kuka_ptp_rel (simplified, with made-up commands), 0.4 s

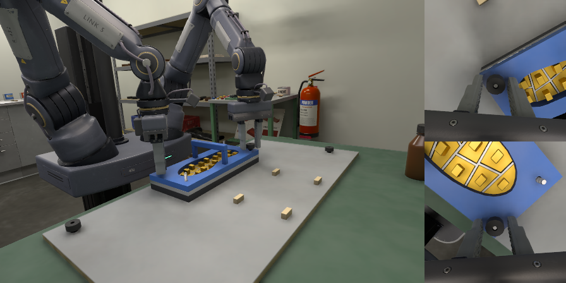R joints -3 27 18 119 -37 49 -1, 375 -124 68, 0 0 -100, 75 -67 0, 33. L joints -16 35 -2 101 -23 51 -5, 459 127 66, 0 0 -100, -58 -82 0, 33. Torso joints 431. Base. Camera 831 -477 266, -62 74 -25, 77 63 -6

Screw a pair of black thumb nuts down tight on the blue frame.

R: PTP_REL {A1 7.78, A2 1.74, A3 9.48, A4 -0.11, A5 -4.66, A6 2.69, A7 -46.53}
L: PTP_REL {A1 -8.83, A2 0.83, A3 -11.99, A4 0.08, A5 8.90, A6 -1.87, A7 43.37}
